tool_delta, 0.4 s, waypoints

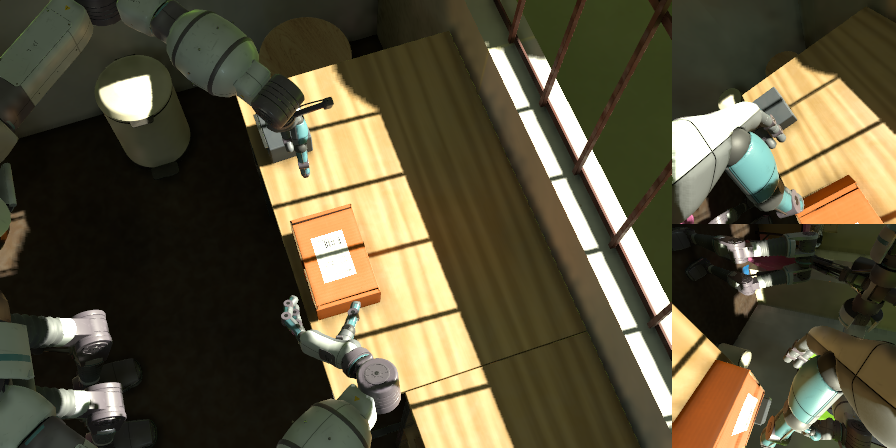R -76 1715 526, 2 43 90, -100 1 2, 112, tips 21 -8 153, 30 124 155, 6 124 154. L -133 1684 878, 16 88 -44, 24 -47 -85, 89, tips 21 -3 153, 30 -113 155, 6 -112 155. Base. Camera 2644, -3 92 39, 100 3 0

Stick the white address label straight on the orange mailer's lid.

R512480426499500500500t500500500i500499500m500500500 L497477475500499500499t501500500i500501500m500501500 B500500500
